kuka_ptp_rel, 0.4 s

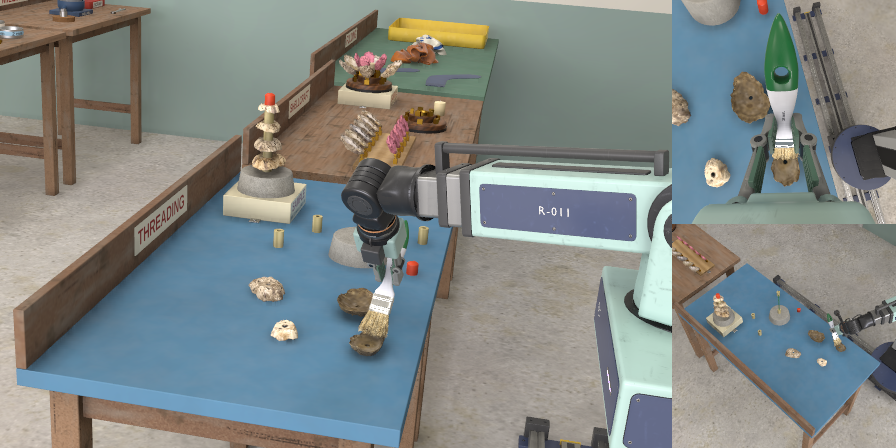R joints 25 80 21 21 -35 -74 -96, 474 -335 113, -11 -56 -82, -98 20 0, 19. Torso joints 696. Base. Camera 299 1162 730, 17 -93 -33, -98 -20 7

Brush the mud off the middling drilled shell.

PTP_REL {A1 -1.49, A2 -0.36, A3 -1.2, A4 -1.2, A5 -0.42, A6 -0.58, A7 1.53}
GRIP(0.1)
